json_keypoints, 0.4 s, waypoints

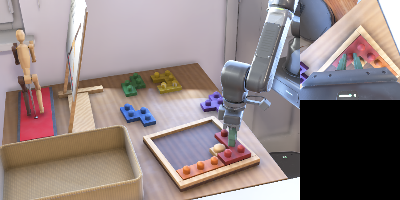R 501 204 52, 0 -1 -100, 65 76 -1, 21. Camera 1135 1130 863, -32 -80 -51, -92 39 -5
{"arm": {"points": [501.6, 204.9, 172.1, 487.8, 188.8, 52.3, 514.3, 219.8, 52.0]}}

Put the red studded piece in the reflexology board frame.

{"arm": {"points": [501.1, 204.9, 161.9, 494.2, 196.8, 42.0, 507.2, 212.0, 41.9]}}
